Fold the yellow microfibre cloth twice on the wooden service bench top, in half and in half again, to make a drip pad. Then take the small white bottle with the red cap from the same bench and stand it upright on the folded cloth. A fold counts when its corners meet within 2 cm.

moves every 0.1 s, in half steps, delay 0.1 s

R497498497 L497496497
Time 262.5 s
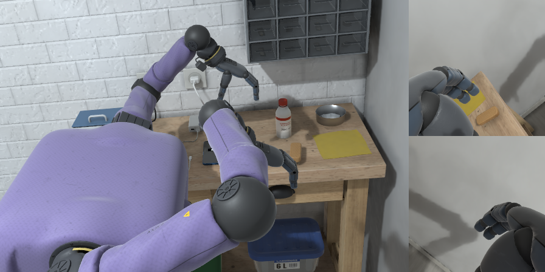C531 R516659459499600500600501497083t517489604i526592607m507592607e500614383 L505653557499600499400499502083t517511604i526408607m507408607e433657588

L497498499
hold
L500498500500498500500
L501500502498496501500
L501502504496496500500
L503502507496496500500
L503502507496494500500e504508499
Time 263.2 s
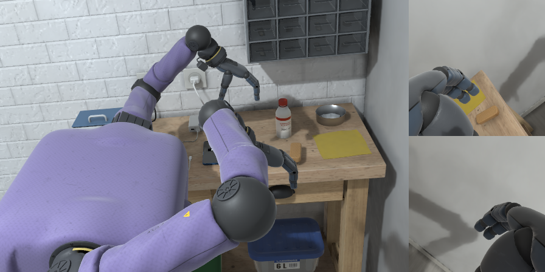C531 R516659459499600500600501497083t517489604i526592607m507592607e500614383 L505654558499600498400499500083t517511604i526408607m507408607e433657588

L504506509494492500500e506512498
L505506509494492500500e504512499
L506508510492490501500e504514499
L509510512492490501500e506514498
L511514511492490501500e507518497
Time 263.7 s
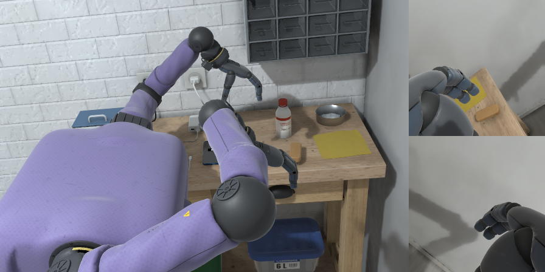C531 R516659459499600500600501497083t517489604i526592607m507592607e500614383 L507656561499600491400498493083t517511604i526408607m507408607e434661588

L513514512490490502500e507516497
L515516511490490502500e509518496
L516516509490490502500e518520495
L518520508488488502500e519520495
L521522505489488504500e519520495
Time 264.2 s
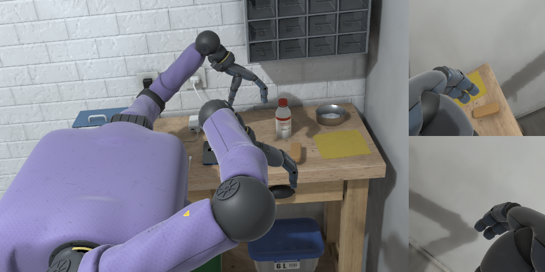C531 R516659459499600500600501497083t517489604i526592607m507592607e500614383 L512661564498598482401495484083t517511604i526408607m507408607e436666587

L522522502489490504500e523518493
L525522499488490502500e522524491
L529522497488490502500e529518491
L533524492489492504500e531518490
L536524488491492505500e534518489
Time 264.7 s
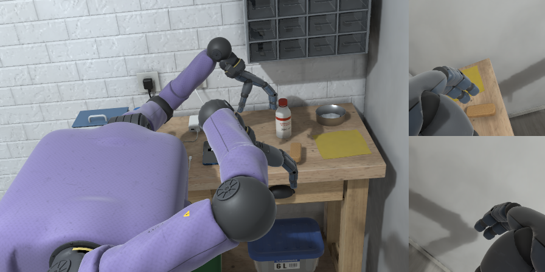C531 R516659459499600500600501497083t517489604i526592607m507592607e500614383 L519668565497596471404489475083t517511604i526408607m507408607e442672585

L537522484491492505500e538516488
L539522479493494505500e540514487
L542520475493494505500e544510485
L542516471496496506500e547508484
L545514468498496505500
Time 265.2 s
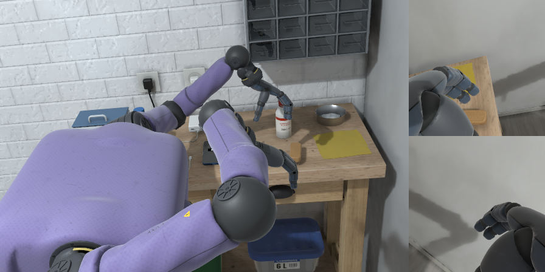C531 R516659459499600500600501497083t517489604i526592607m507592607e500614383 L530675560494593463407482470083t517511604i526408607m507408607e452676582

L547510465500496504500
L547506461501496504500e552492480
L546502457504498505500e553488477
L546498457508498503500e555484477
L546494457510496503500e553480477
